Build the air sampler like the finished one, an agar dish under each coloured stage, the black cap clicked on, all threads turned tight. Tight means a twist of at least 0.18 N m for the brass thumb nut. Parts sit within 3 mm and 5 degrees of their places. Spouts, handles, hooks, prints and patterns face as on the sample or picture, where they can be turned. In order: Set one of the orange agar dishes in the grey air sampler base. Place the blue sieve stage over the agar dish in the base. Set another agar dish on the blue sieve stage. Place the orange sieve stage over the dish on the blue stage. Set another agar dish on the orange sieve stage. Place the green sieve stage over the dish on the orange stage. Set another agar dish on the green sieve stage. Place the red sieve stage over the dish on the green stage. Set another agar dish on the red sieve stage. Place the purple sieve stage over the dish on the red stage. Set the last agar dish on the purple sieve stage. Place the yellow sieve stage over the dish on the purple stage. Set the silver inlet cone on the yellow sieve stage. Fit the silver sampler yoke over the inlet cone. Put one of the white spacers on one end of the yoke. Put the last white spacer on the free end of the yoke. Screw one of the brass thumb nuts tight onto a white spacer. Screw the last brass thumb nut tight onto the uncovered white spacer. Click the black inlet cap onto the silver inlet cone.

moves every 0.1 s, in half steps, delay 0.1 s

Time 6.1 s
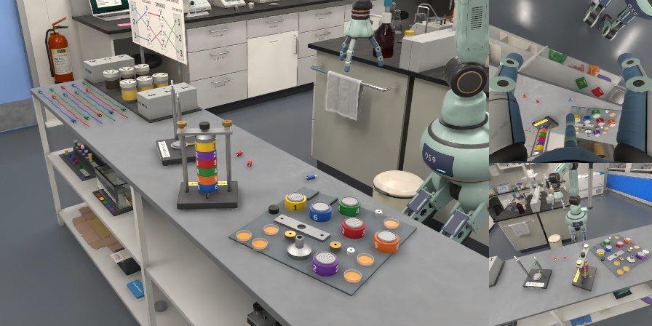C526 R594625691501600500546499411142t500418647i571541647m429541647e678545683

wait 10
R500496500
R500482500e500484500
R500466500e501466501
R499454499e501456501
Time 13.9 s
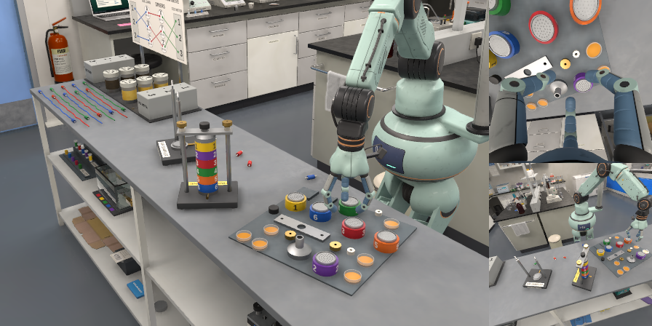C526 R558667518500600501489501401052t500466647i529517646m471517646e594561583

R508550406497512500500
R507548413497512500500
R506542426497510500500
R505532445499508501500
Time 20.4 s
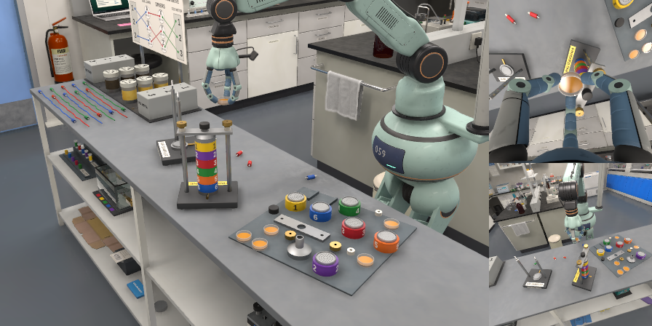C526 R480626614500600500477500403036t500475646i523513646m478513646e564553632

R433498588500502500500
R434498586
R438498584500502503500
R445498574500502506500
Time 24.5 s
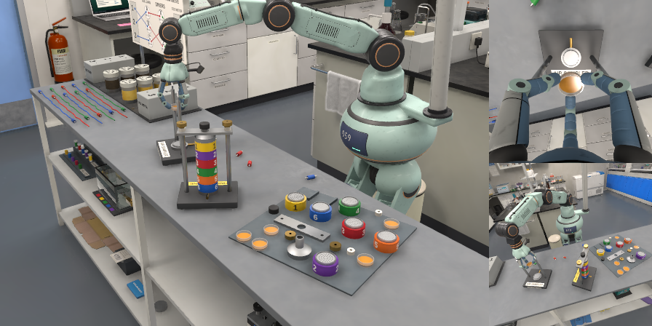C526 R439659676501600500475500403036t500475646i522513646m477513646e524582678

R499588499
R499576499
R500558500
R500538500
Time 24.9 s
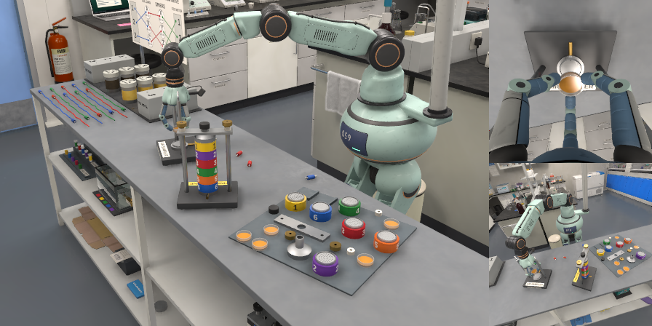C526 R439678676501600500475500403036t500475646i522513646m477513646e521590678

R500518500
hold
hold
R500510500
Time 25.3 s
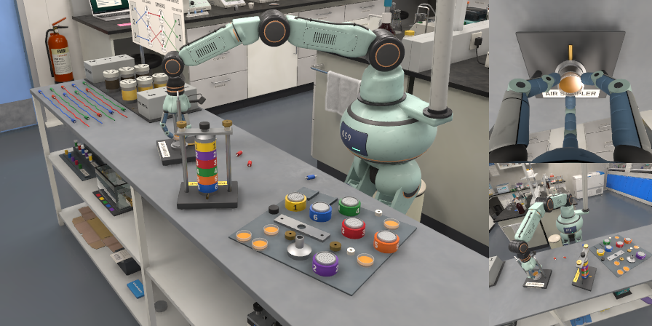C526 R439681676500600500475500403036t500475646i522513646m477513646e521592678

R497522500
R497524500
R499518499t500507498i490494496
R500512500
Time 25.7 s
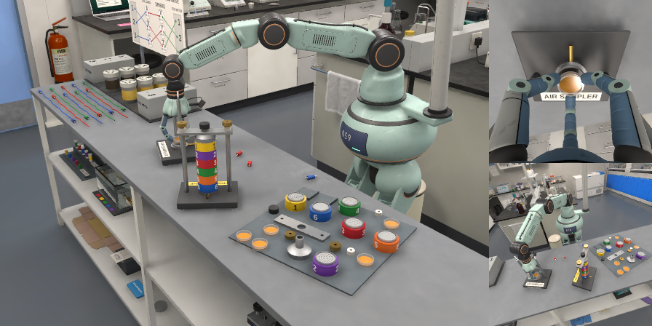C526 R438685676500600500475500403036t500475646i522513646m477513646e520595678

R500508500
hold
hold
hold
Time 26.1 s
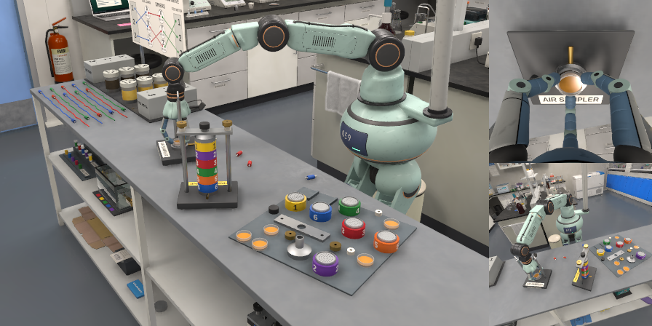C526 R438687676500600500475500403036t500474646i523513646m478513646e520596678

Rt500504499i495497498m505498498
Rt500501500i499500500m501500500
Rt500498500i502501500m498501500
Rt500496500i503502500m496502500
Rt500496500i503502500
Rt500496500m498501500
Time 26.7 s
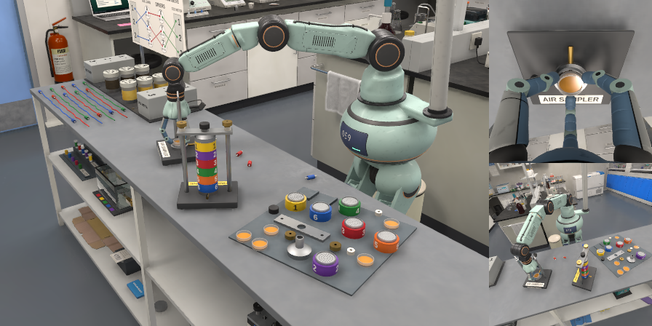C526 R438687676500600500475500403043t500471647i525515646m474515646e520596678

Ri502501500m499501500
Rm499501500
R500498500t500497500i503502500m497502500
R500494500
R501488501
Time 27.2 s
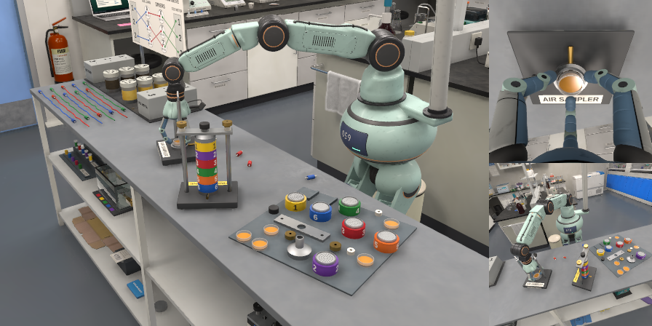C526 R438686676500600500475500403051t500466647i529517646m472517646e520595678

R503482500500498500500
R510478501
R523480502500502500500
R543476501500504500500
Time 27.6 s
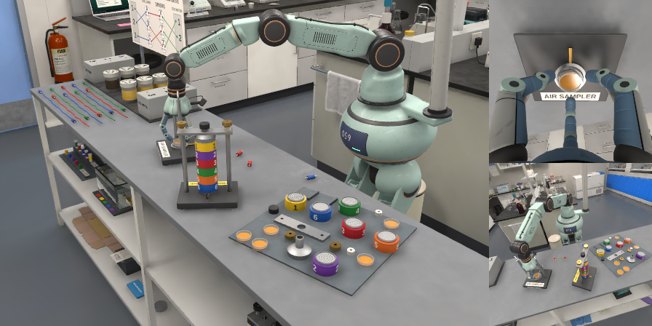C526 R441682676500600500475500403052t500466647i529517646m471517646e522588678

R567470502500504500500
R583466495500504500500
R597466486
R599472472
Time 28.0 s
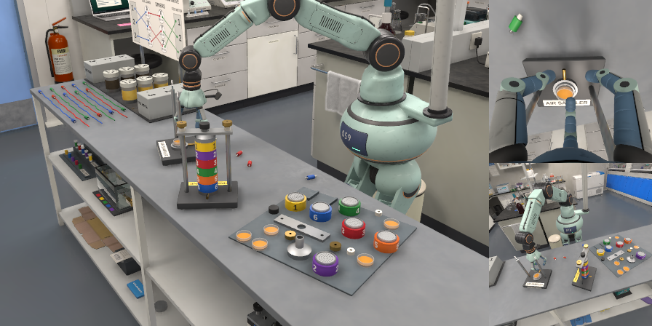C526 R458675675499600500473500404052t500466647i529517646m471517646e531566676

R593478455500494497500
R585486437500488497500t500490500i509505500m491505500
R575494425500484497500
R569498417500482497500i507504500
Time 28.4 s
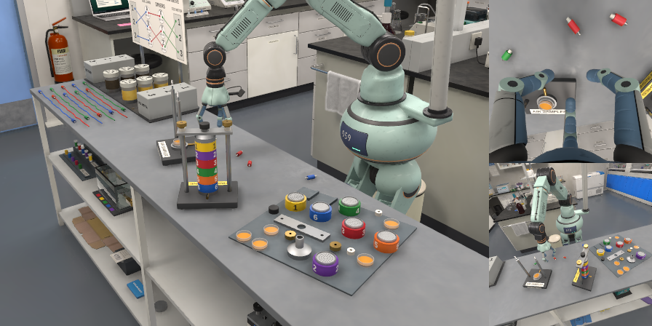C526 R477672662500600500480500402066t500459647i535520646m465520646e542552670

R562502413500482500500
R562502410500482500500
R565502413499482499500
R565500415499482499500
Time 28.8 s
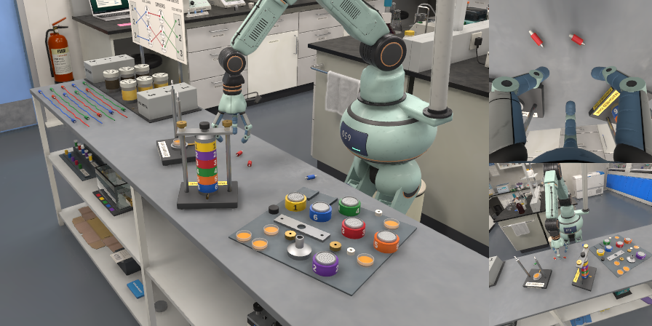C526 R491672643499600500494500400072t500456647i538522646m462522646e549547661

R566498414499484499500
R566498414499484499500
R566500414500484497500
R565502413499484499500
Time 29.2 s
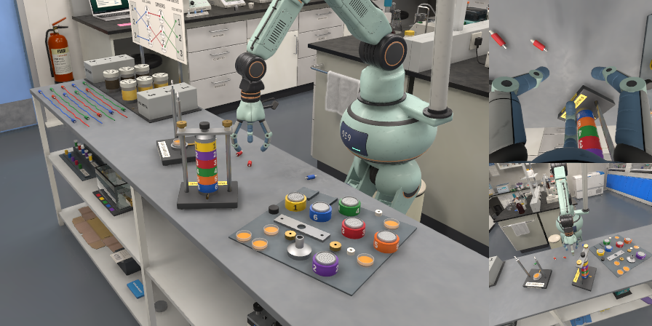C526 R505672624500600500506500400072t500456647i538522646m462522646e556545652

R565502413499486499500
R565502415500486500500
R566500414500486500500
R566502414499488499500
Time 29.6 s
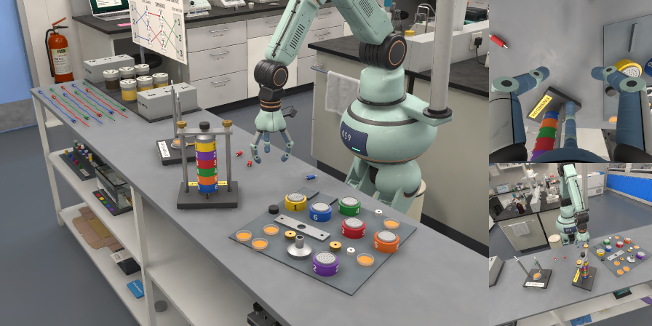C526 R520672605499600501517501402072t500456647i538522646m462522646e563545642

R563506414499488499500
R562514416499486499500
R563522417499486499500
R563528417499488499500
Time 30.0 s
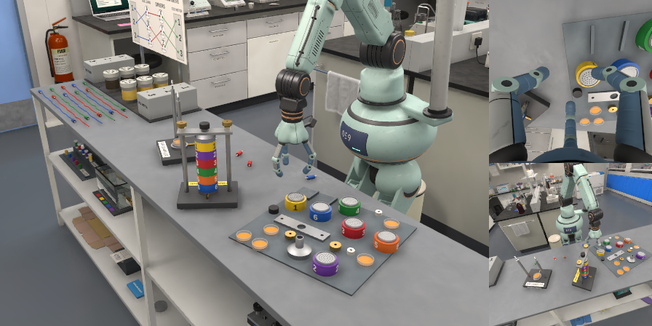C526 R533675586500600500527500404072t500456647i538522646m462522646e568548632

R562532418499488499500
R558532426497488500500
R551530433499490501500
R539526449500492500500
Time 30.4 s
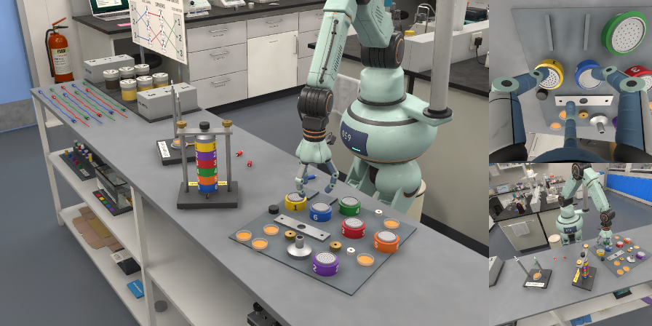C526 R546682570499600500535501406072t500456647i538522646m462522646e573555621

R527520465499494499500
R515514481
R504506493
hold
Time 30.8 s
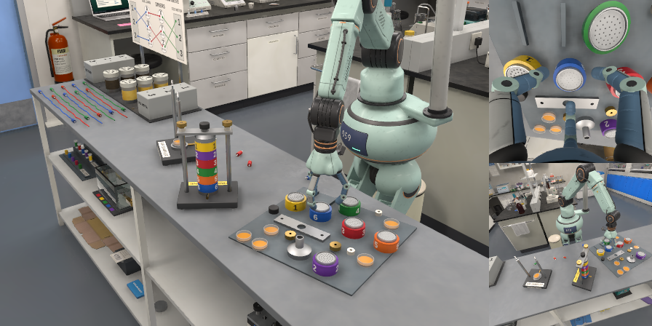C526 R550685565500600500538500407072t500456647i538522646m462522646e574558617

hold
R499520501500498500500
R496540502
R494540500
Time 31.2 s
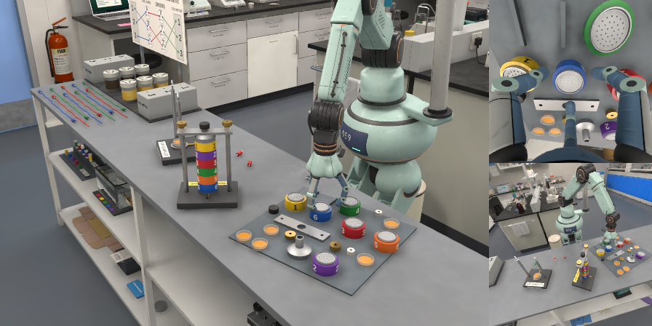C526 R549690565500600500538500408072t500456647i538522646m462522646e573561616

R497528500t500505500i496498500m504498500
R500516500
R500508500t500505500i496498500
R500502500t500505500i496498500m504498500
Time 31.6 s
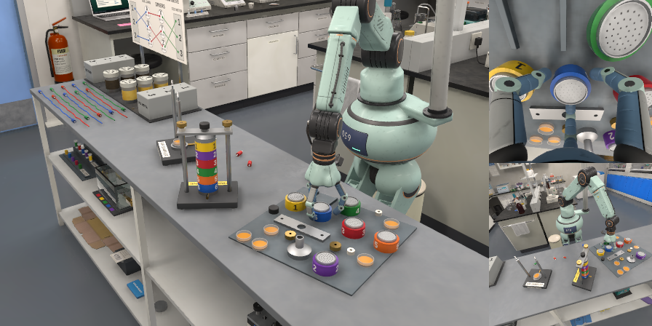C526 R549694565500600500538500408064t500461647i534520646m465520646e572564614

Rt500505500i496497500m504498500
Rt500505500i496497500m504498500
R500500500t500501500i496497500m499500500
Rt500503499i497498499m503498499
Rt500508498i492495498m509494498
Rt500512496i487493495m514491496
Ri486492495m514491496
R500498500
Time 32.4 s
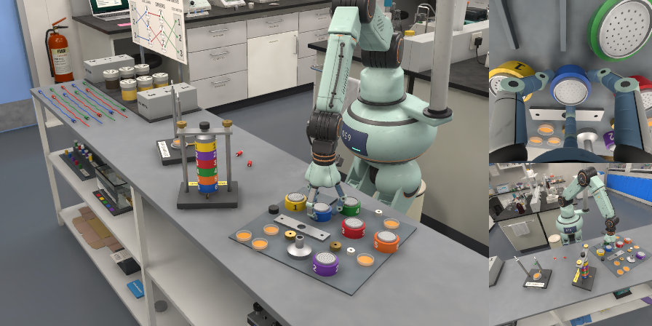C526 R549694565500600500538500408055t500465646i530518646m468519646e572564614

R499482501t500511497
R495464506
R487448520500504500500
R477438533500506500500
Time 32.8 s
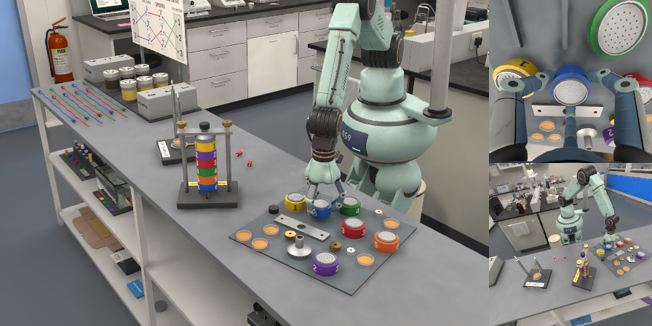C526 R548689566500600500538500408055t500465646i530518646m468519646e573559618

R462440555500510500500
R449450573500514500500
R441462582500516500500
R435472587501516499500
